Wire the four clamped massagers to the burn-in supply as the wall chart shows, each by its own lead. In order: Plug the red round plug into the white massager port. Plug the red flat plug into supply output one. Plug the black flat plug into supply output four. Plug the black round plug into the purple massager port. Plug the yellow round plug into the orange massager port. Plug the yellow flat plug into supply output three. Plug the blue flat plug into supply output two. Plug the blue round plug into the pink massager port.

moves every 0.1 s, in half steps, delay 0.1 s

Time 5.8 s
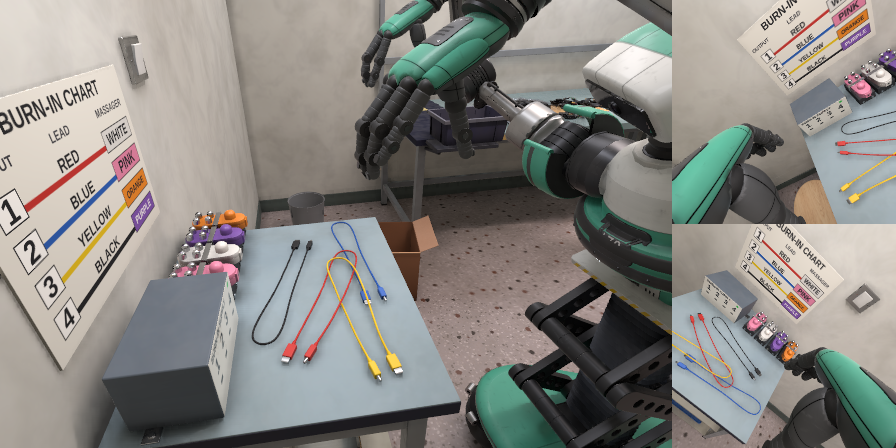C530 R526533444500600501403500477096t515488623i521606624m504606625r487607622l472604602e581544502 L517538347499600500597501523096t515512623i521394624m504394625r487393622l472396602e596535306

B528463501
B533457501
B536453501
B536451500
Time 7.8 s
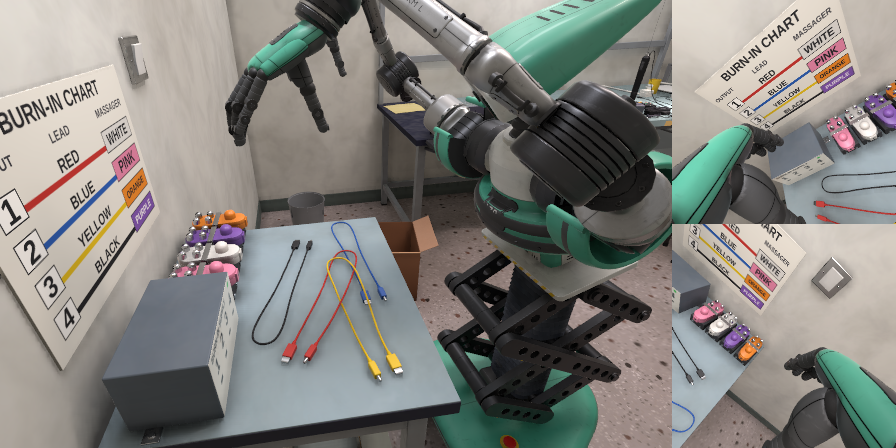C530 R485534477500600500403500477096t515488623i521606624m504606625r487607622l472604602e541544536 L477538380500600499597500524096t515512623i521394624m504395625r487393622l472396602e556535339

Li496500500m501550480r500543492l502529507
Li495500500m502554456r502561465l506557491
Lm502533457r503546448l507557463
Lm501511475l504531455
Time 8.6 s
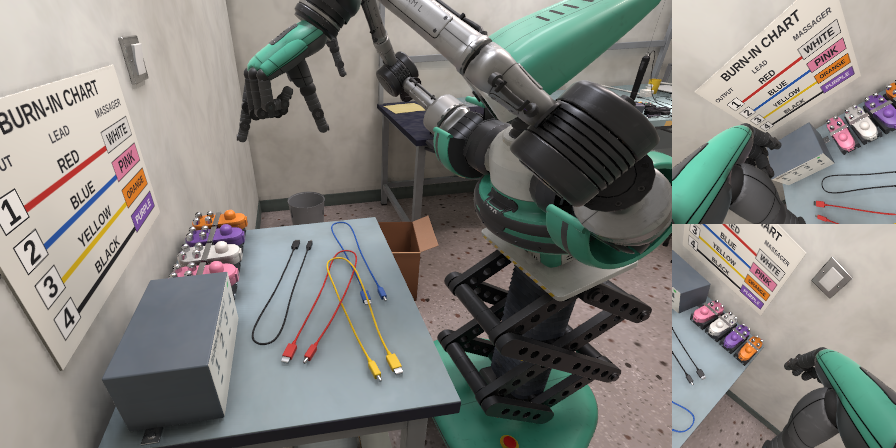C530 R485534477500600500403500477096t515488623i521606624m504606625r487607622l472604602e541544536 L477538380500600499597500524070t515512623i515397625m506456575r490460569l479462562e556535339

L502524492491506502500t500488502i500512501
L506542487485512502500t500486501i500512500
L506556481481516501500i500511500
L508574475477520501500i500511500
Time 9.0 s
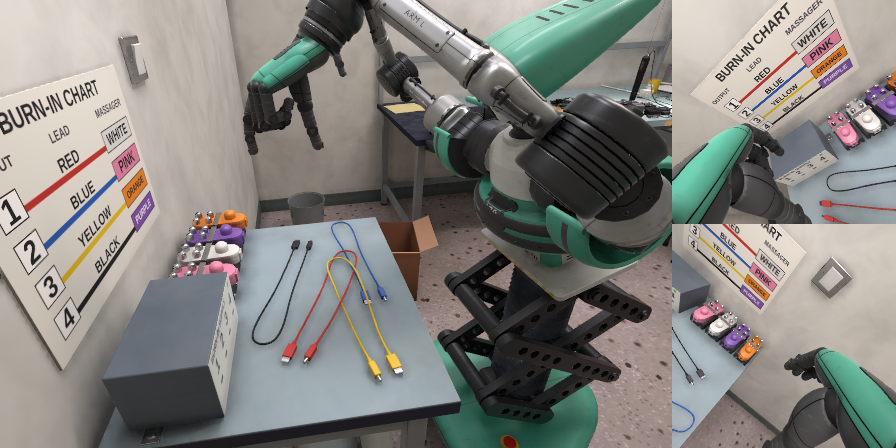C530 R485534477500600500403500477096t515488623i521606624m504606625r487607622l472604602e541544536 L477546377499599490599503516047t515497626i515412626m506457574r490460567l479461559e556538334

L509588471470524501500t500496499i500511500e519534451
L511596470468526503500t500491500i500511500e524538449
L511596470468528503500t500489500i500512500e524534455
L512598468468528503500t500490500i500511500
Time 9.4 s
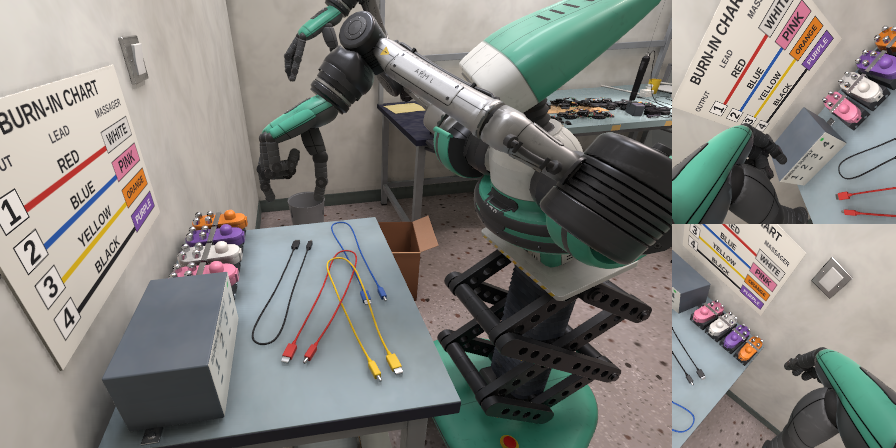C530 R485534477500600500403500477096t515488623i521606624m504606625r487607622l472604602e541544536 L479562371494596472600506500035t515491625i515425626m506457574r490460567l479461559e559544327

L512598468466528502500t500491500i500506500
L512600468465526504500t500490500i500504500
L512600468468526503500t500490500
L512600468468526503500t500495499i500507498r500499499e526536468
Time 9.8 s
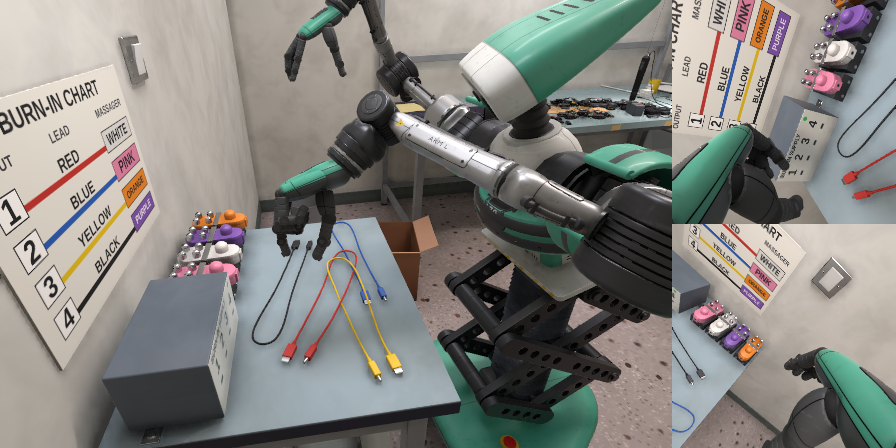C530 R485534477500600500403500477096t515488623i521606624m504606625r487607622l472604602e541544536 L481584363483585450597506477016t515477625i516433626m506457574r490460567l479461559e566554316

L511600470468526503500i499500500e527534473
L509596476472522502500t500498500e518532480
L507588483479518502500
L503570490487512502500
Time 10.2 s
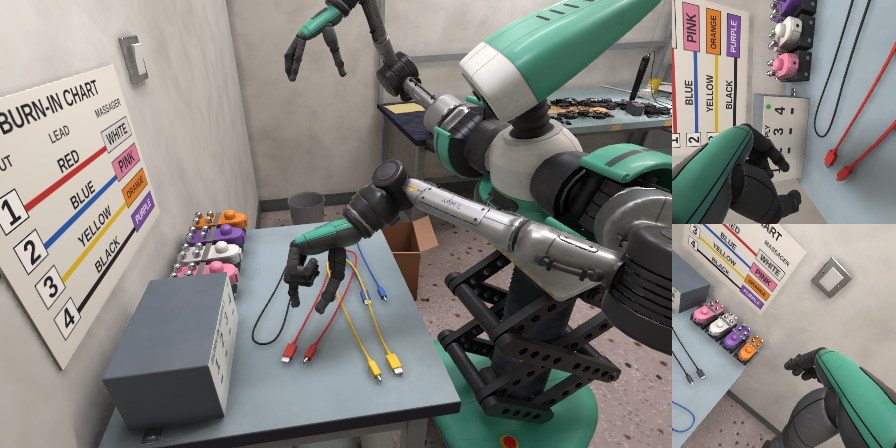C530 R485534477500600500403500477096t515488623i521606624m504606625r487607622l472604602e541544536 L482603358473573438592501462013t515474624i515434626m506457574r490459566l479461559e570561312

L503556497491506502500
L501532498496502501500
hold
hold
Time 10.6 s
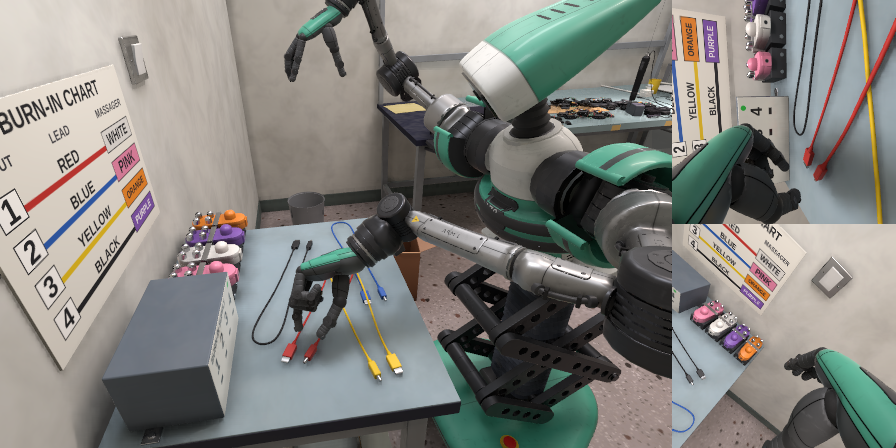C530 R485534477500600500403500477096t515488623i521606624m504606625r487607622l472604602e541544536 L482611357471571436591500459012t515473625i515434626m506457574r490459566l479461559e569564311

hold
hold
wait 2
L499498502
hold
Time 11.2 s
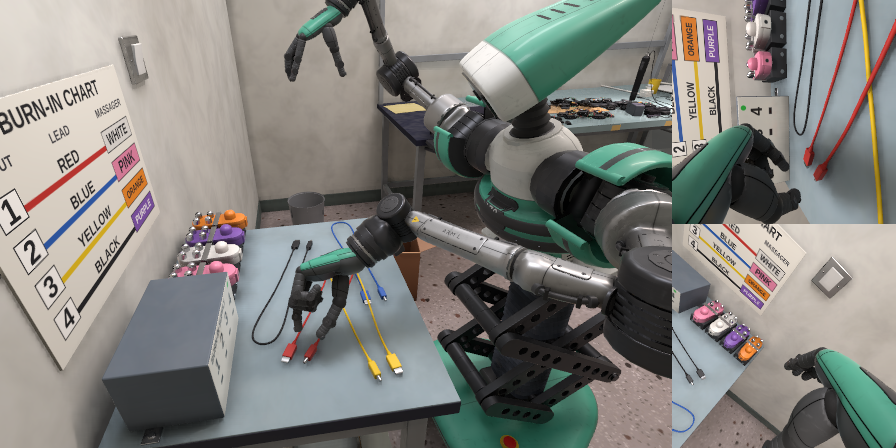C530 R485534477500600500403500477096t515488623i521606624m504606625r487607622l472604602e541544536 L482611357471571436591500459012t515473625i515434626m506457574r490459566l479461559e569564311

hold
hold
L502514501
L504530501501502498500
L506546502
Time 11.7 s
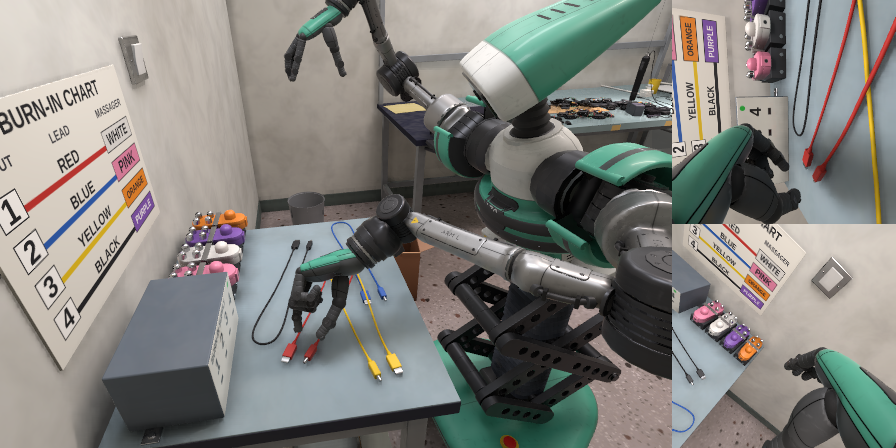C530 R485534477500600500403500477096t515488623i521606624m504606625r487607622l472604602e541544536 L482613358471571436591500458012t515473625i515434626m506457574r490459566l479461559e569565311

L504550501e496514499
L504544501e496512499
L502530501e496508501
L500516500
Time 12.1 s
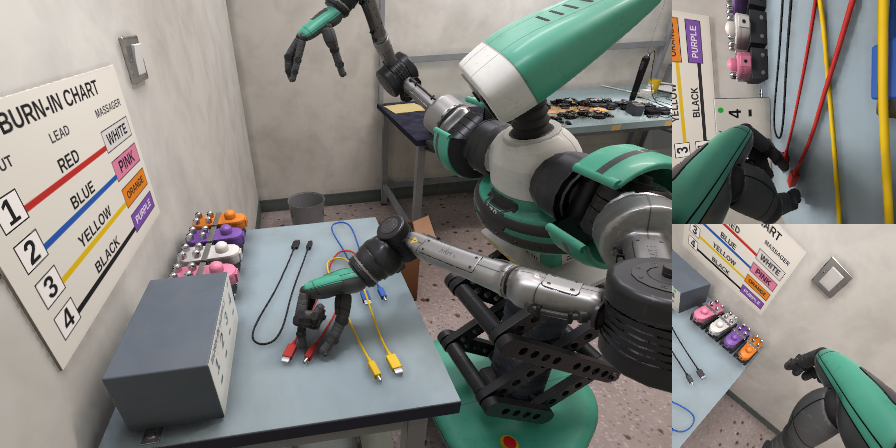C530 R485534477500600500403500477096t515488623i521606624m504606625r487607622l472604602e541545536 L483622358471571436591500458012t515473625i515434626m506457574r490459566l479461559e568568311

hold
hold
hold
Lt501497500i501505500
Lt501494500i501507500
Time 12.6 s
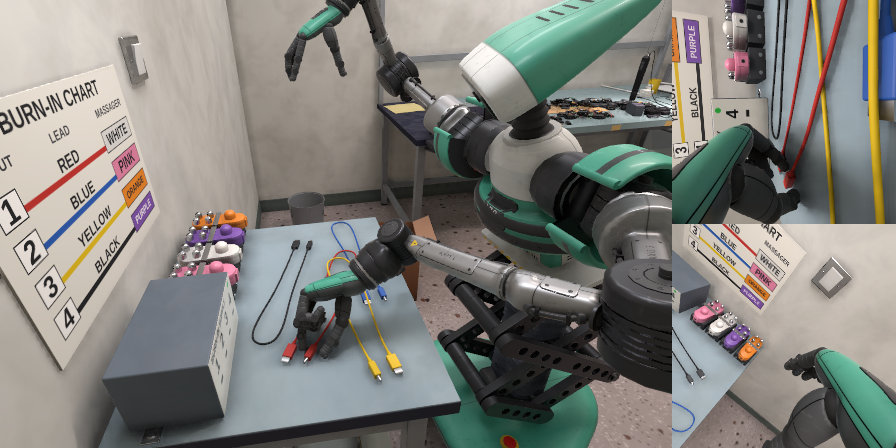C530 R485534478500600500403500477096t515488623i521606624m504606625r487607622l472604602e541545536 L483622358470571436591500458012t514473625i515434626m506457574r490459566l479461559e568568312

Li501507500
Lt500494500i501509499
Lt500495500i501510499
Lt500495500i501511499
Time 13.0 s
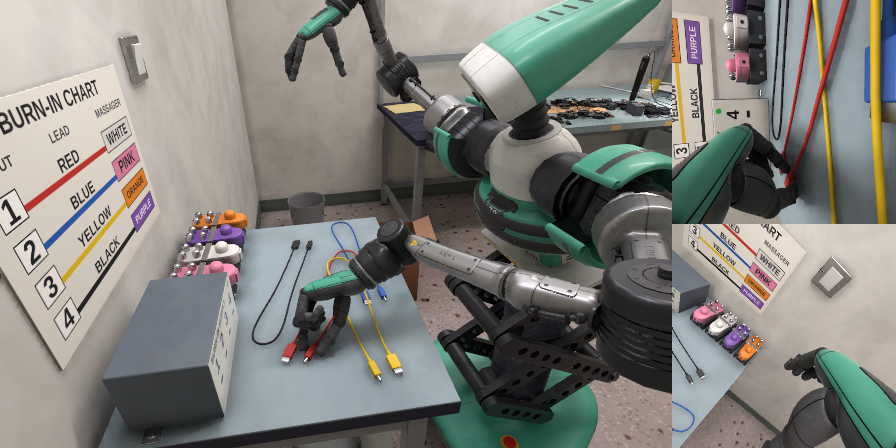C530 R485534478500600500403500477096t515488623i521606624m504606625r487607622l472604602e541545536 L482622358470571436591501458003t515466625i515437627m506457574r490459566l479461559e568568312

Lt500495500i502512499
Lt500495500
Lt501497499i502511497
Lt501491496i502513496m500500499r500500499l500499499
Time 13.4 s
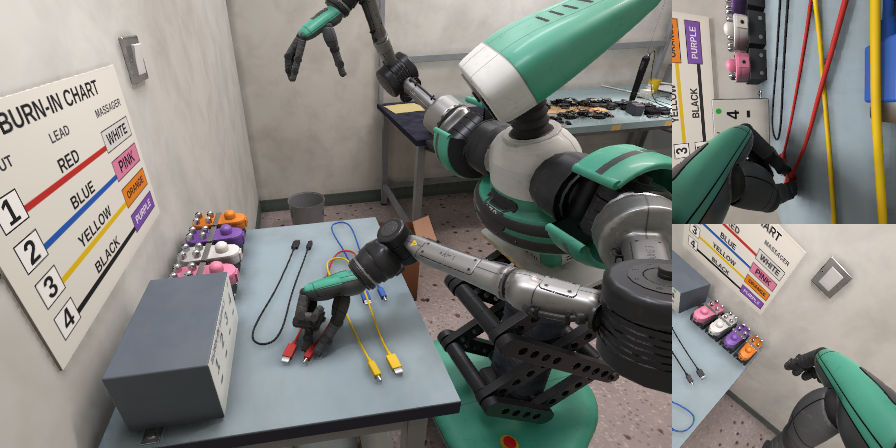C530 R485534478500600500403500477096t515488623i521606624m504606625r487607622l472604602e541545536 L482622358470571436591500458000t514464625i516442627m506457574r490459566l479461559e568568312

Lt502487495i502516495m500500497r500500497l500500497
Lt503484494l501500497
Lt502485495m500500497r500500497l501500497
L502504499m500500497r500500497l501499498
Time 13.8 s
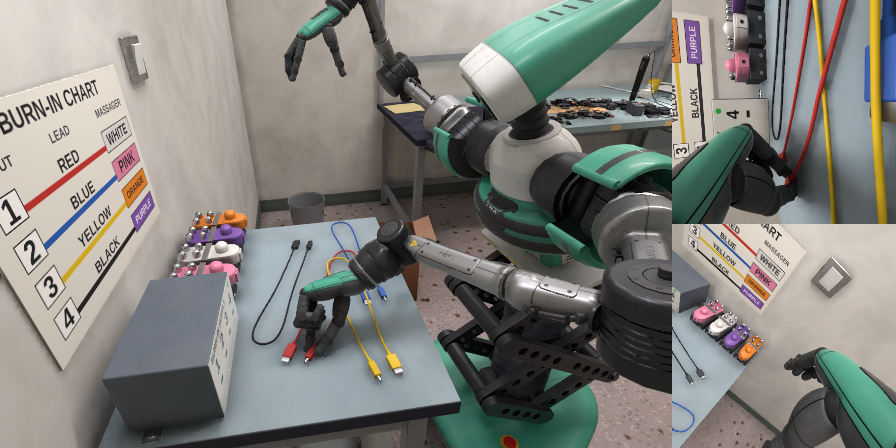C530 R485534478500600500403500477096t515488623i521606624m504606625r487607622l472604602e541545536 L482622358470571436591500458000t514465625i516445626m506457571r490460563l479461556e568568312

Lm500500497l500500498
Li502513496m500500497r500500497l500500498
L502502499
Lt503485496m500500497r499499497l500499498
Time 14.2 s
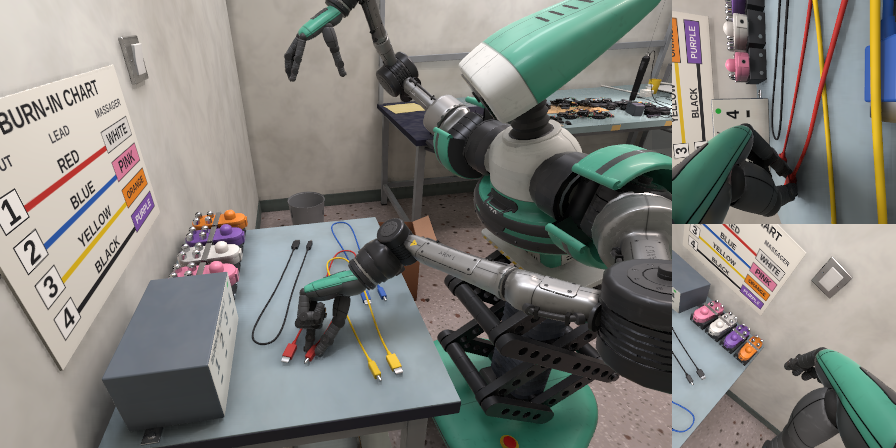C530 R485534478500600500403500477096t515488623i521606624m504606625r487607622l472604602e541545536 L483622358470571436591500458000t514465625i516445626m506457567r491460559l479461554e568568312

L502500499
L502488499m500500497
L501472498500502500500t503485495m500499498r500499498l500499499
L500446500500504500500t502486496i502510497
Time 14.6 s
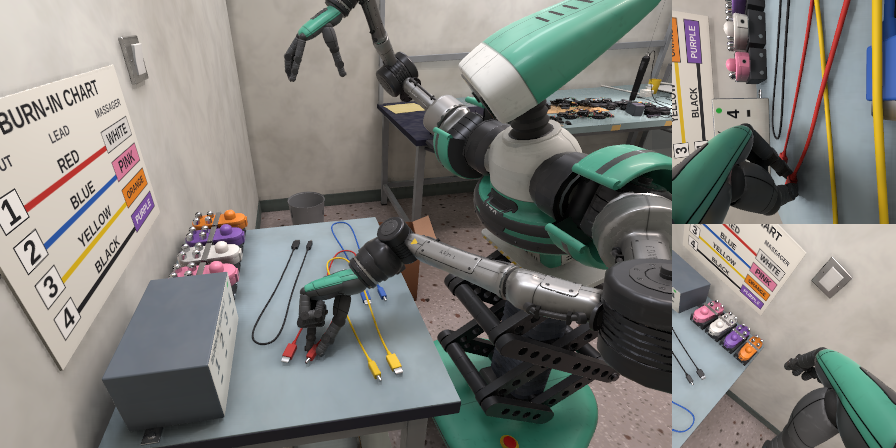C530 R485534477500600500403500477096t515488623i521606624m504606625r487607622l472604602e541545536 L483620358470571436591500458000t515466625i516445626m506456564r490459557l479459552e569567311

L499426504500508500500t502490497i501507498r500498499l500499499
L496412522500516500500t502491497m500500501r500499501l500500501e510466501
L489414543500524500500m500500502r500500502e503462505
L480440567500534500500t501490497m500500502r500501502l501501502e485472514
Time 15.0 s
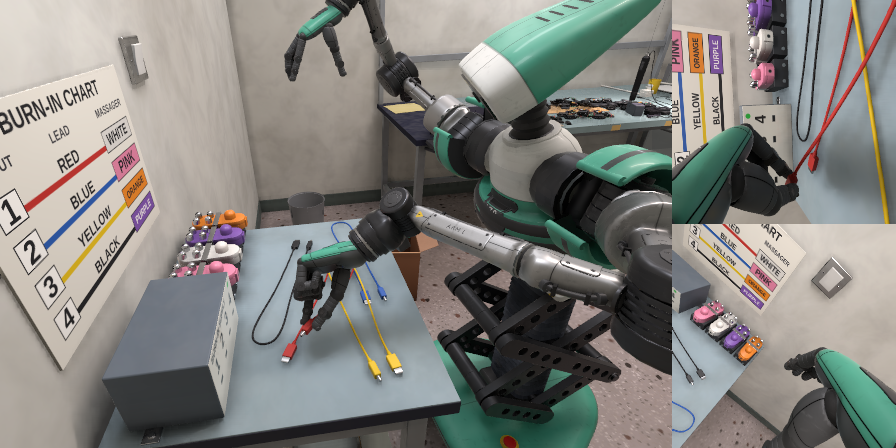C530 R485534477500600501403500477096t515488623i521606624m504606625r487607622l472604602e541544536 L482604362464571440586500448001t516466625i516445626m506456564r490457557l478459552e571561311

L473472584502540501500m500500502e473486519
L470494593502542501500t501488497e464498523
L469498595502542501500t502486496i501508497m501500500e461500526
L469502595500544500500i501509497m500500498r500499499l500499499e460500528
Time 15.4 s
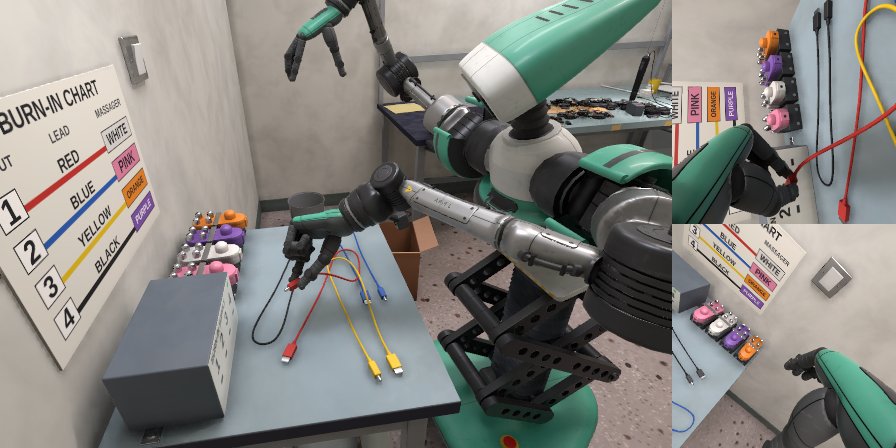C530 R485534477500600501403500477096t515488623i521606624m504606625r487607622l472604602e541545536 L476600378450571450571500429001t515466625i516445626m506456566r490458559l479460553e566559315

L470500593501544502500t502486496i502510497r500499498e461496532
L470500593501544502500t502485495i502511496m500499498l500499498
L468500593502544501500t503484495
L468500593502544501500m500500499r500499499
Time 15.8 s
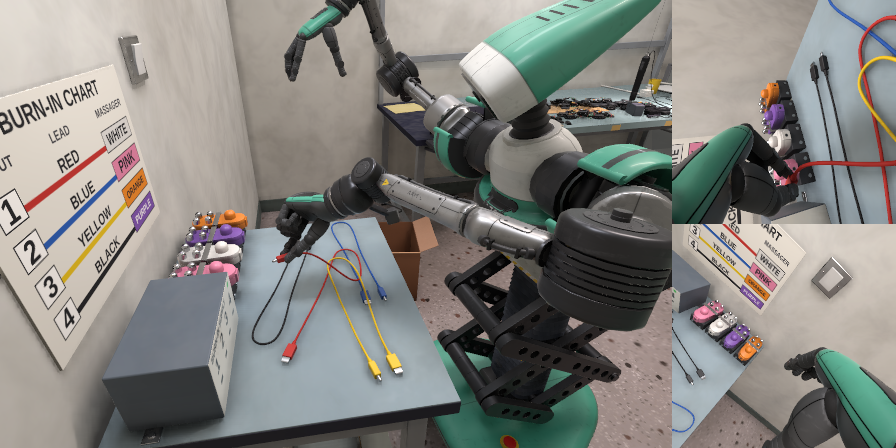C530 R485534477500600501403500477096t515488623i521606624m504606625r487607622l472604602e541544536 L468600400437571470543500410001t515466625i516446626m507455564r490457557l478458551e555559323

L467502588502542501500m500500499
L460506571501536502500e462504543
L453510551501530502500
L453514525502522501500
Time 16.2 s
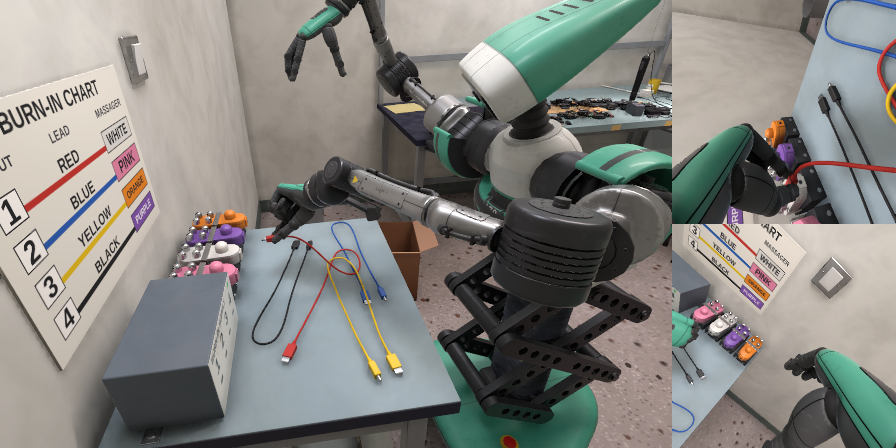C530 R485534478500600501403500477096t515488623i521606624m504606625r487607622l472604602e541544536 L460601416431571487518500402001t516466625i516446626m507455563r490457556l478458551e548560332

L460516507502514501500
L476510497
hold
Lt502487496i501508497
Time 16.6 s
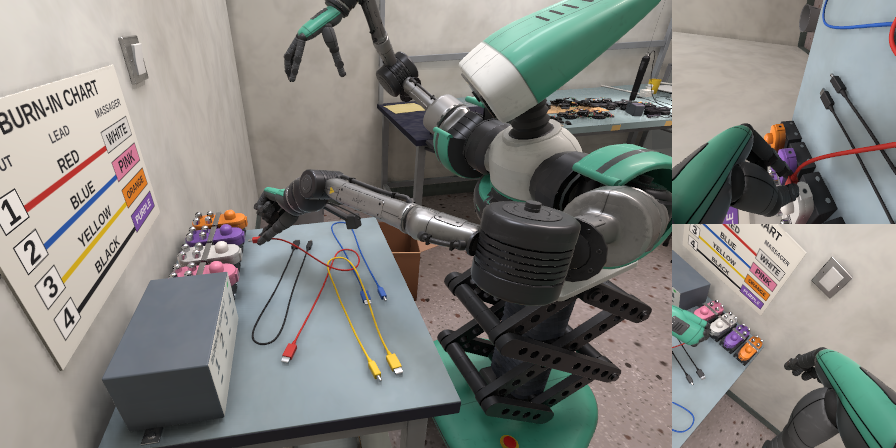C530 R485534477500600501403500477096t515488623i521606624m504606625r487607622l472604602e541544536 L455603416430571492512501401001t516466625i516446626m507455563r490457556l478458551e545563334

L502500501t501490497i501506498m500500501r499501500l500500501
Lm500501502r500501502
Lm500501503r500501502l501501502
Lt501489497r500501502
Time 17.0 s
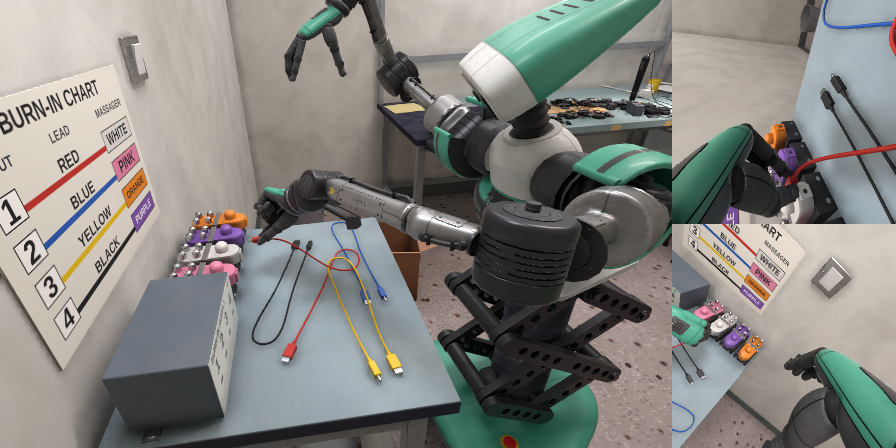C530 R485534477500600500403500477096t515488623i521606624m504606625r487607622l472604602e541544536 L455604417430571492512501401001t515467625i517446626m507456564r490458557l478458552e545563334

L500502500
L499516502501498498500
L495532503500496494500
L489538501500496494500
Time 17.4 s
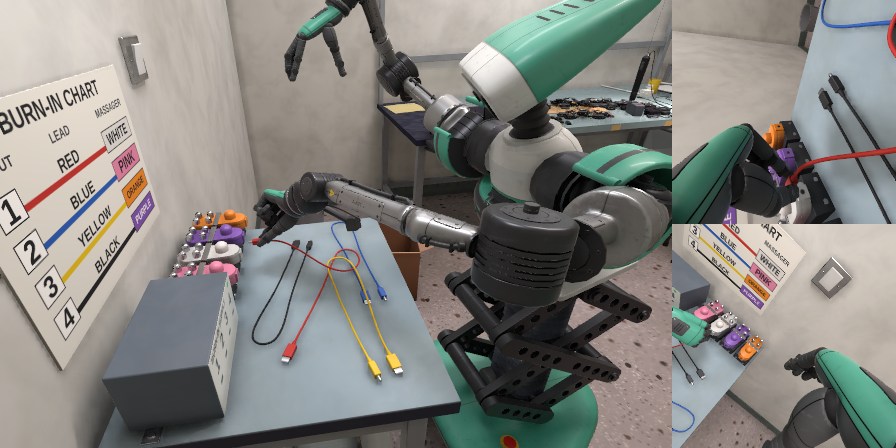C530 R485534477500600500403500477096t515488623i521606624m504606625r487607622l472604602e541544536 L454607417431572491513501401001t515467625i517446626m507456566r490458559l479459553e544564335

L484532499
L484520497501498498500e493504510
L486506498
L490498499
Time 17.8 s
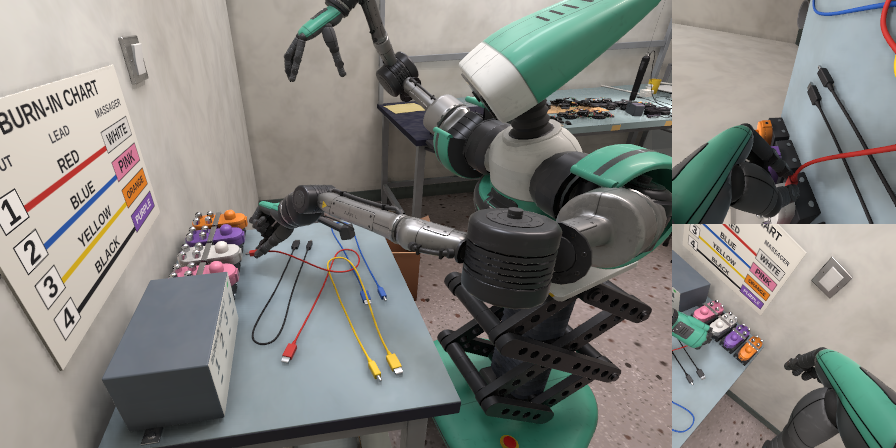C530 R485534477500600501403500477096t515488623i521606624m504606625r487607622l472604602e541544536 L451612416433574490515500401001t515467625i517446626m507456566r490458559l479459553e543565337

L490498499
L492500498
L493500496
hold
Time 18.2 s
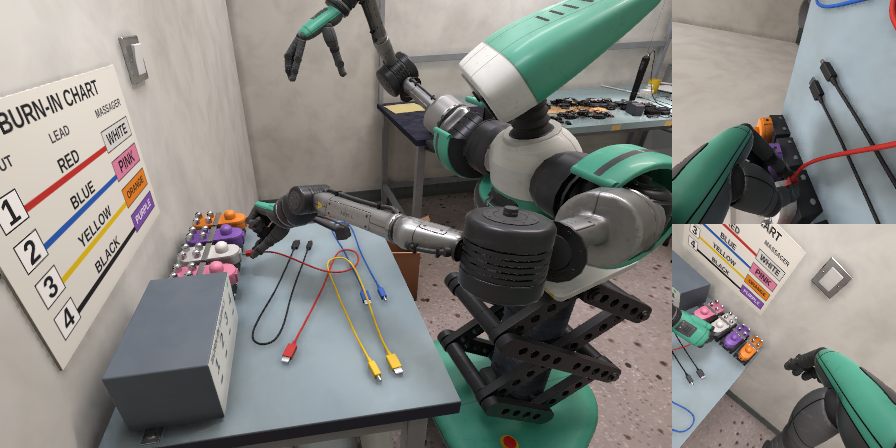C530 R485534477500600500403500477096t515488623i521606624m504606625r487607622l472604602e541544536 L450612416433574490515500401001t515467625i517446626m507456566r490458559l479459553e542566338

Lm500500501l500500501
Lt502487497
Lt502486496i501507498m500500499r500499499l500500499
Lt502485495i501508497m500499498r500499498l500499498
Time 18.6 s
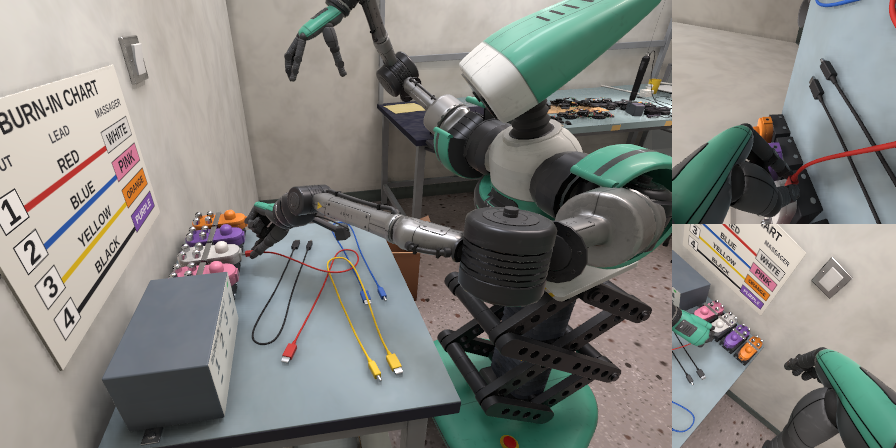C530 R485534477500600500403500477096t515488623i521606624m504606625r487607622l472604602e541544536 L450612416433574490515500401001t516467625i517446626m507456566r490458559l478459554e542566338

Lt502484495i501509497m500500497
Lt503474490i503516493m500500499
L498498499t504466485i505525488
L496498499t504465484i504526487m500500499r500500499
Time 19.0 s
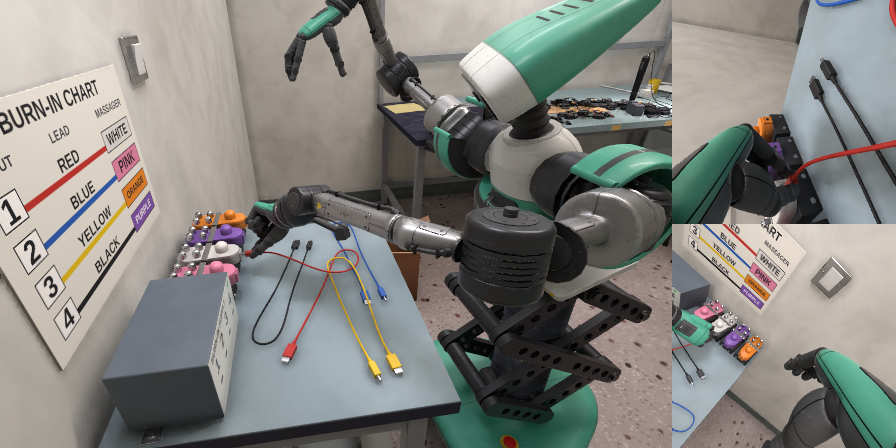C530 R485534477500600500403500477096t515488623i521606624m504606625r487607622l472604602e541544536 L449612416433574490515500401000t516466625i519446626m507456564r490458557l478459552e542566338

L495498496t504469486i502525488l500500499
L492500493i506531485r500499499
L490500491m500499499
Li506533484
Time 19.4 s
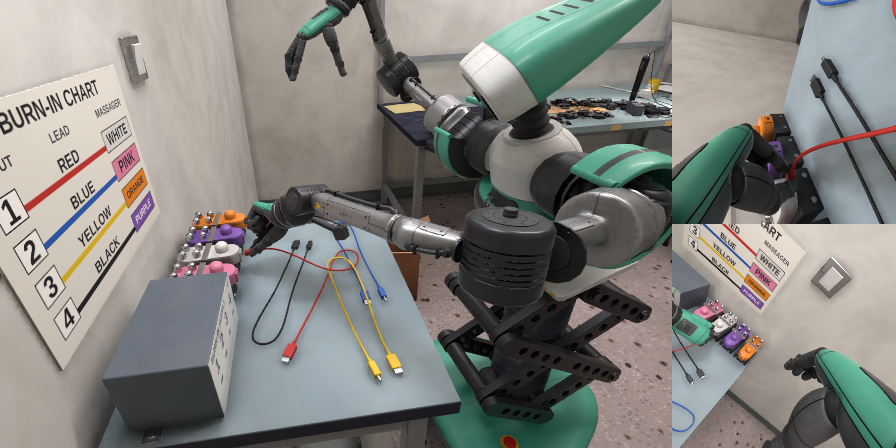C530 R485534478500600500403500477096t515488623i521606624m504606625r487607622l472604602e541544536 L449611416433574490515501401000t516461624i516442627m507455563r490457556l478459551e542566338

hold
L492502491
hold
hold
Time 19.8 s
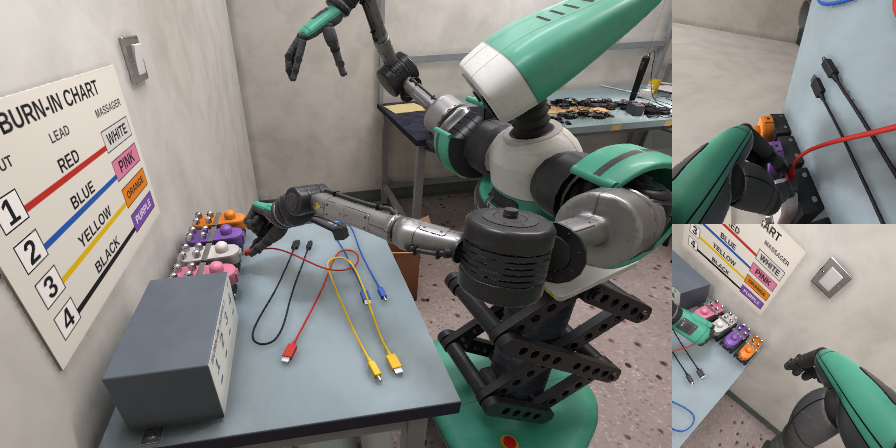C530 R486534478500600500403500477096t515488623i521606624m504606625r487607622l472604602e541544536 L449611416433574491514501401000t516461624i516442627m507455563r490457556l478459551e542567338

L493504489
L491506487
L490506484
L486504485
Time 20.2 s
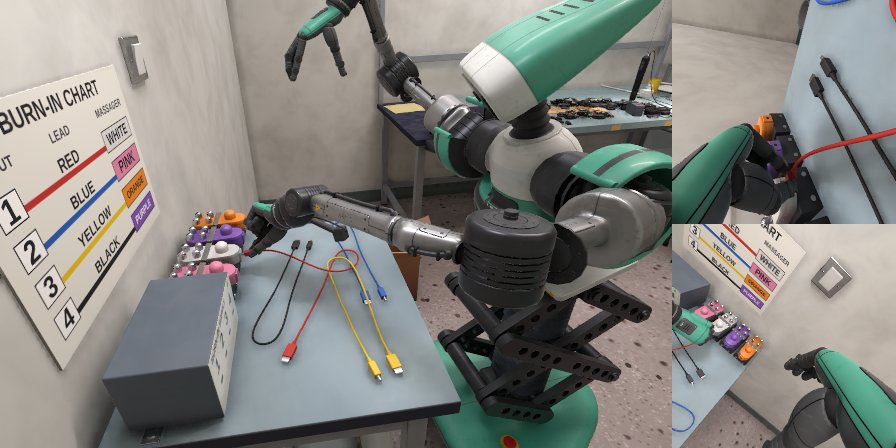C530 R485534478500600500403500477096t515488623i521606624m504606625r487607622l472604602e541544536 L449612415433574491514501401000t516462624i516442627m507455563r490457556l478459551e542567338

L484502485
L484502485
L482504484
hold
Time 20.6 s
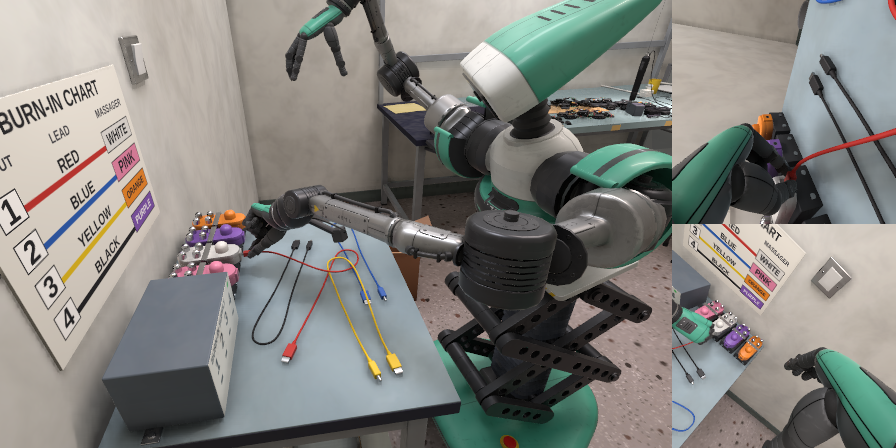C530 R486533478500600500403500477096t515488623i521606624m504606625r487607622l472604602e541544536 L448612415433574491514501401000t516462624i516442627m507455563r490457556l478459551e542568338

L483504488t503473488i506534483
L486502492
L487502494
L487502494
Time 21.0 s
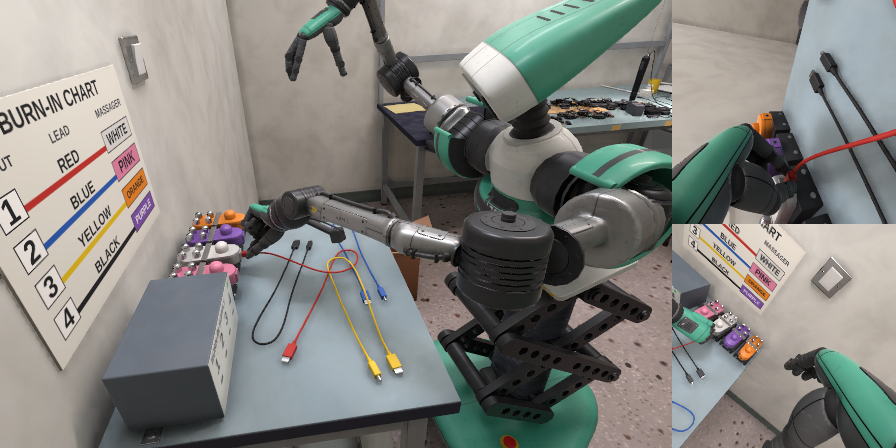C530 R486534478500600500403500477096t515488623i521606624m504606625r487607622l472604602e541544536 L447612415433574491514501401000t515462624i517443627m507455563r490457556l478459551e542568339

hold
L488502492
hold
hold
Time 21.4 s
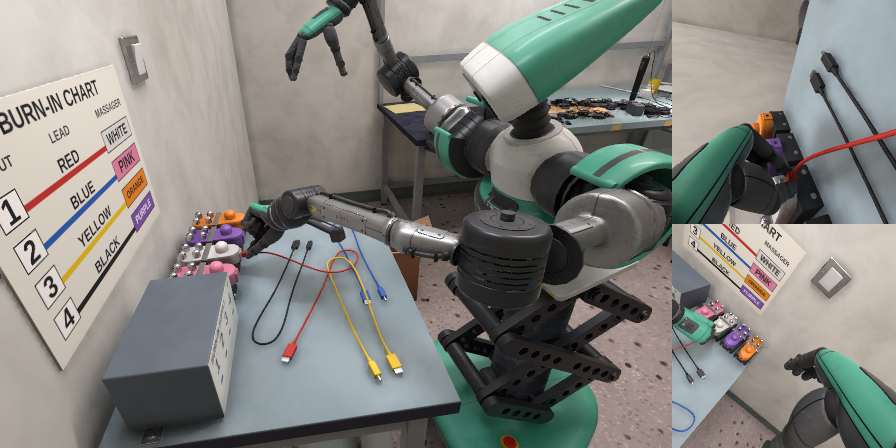C530 R486533478500600500403500477096t515488623i521606624m504606625r487607622l472604602e541544536 L447612415433574491514501401000t515462624i517443627m507455563r490457556l478459551e542568339

L492502493
L497502497
L501500498
L504500499
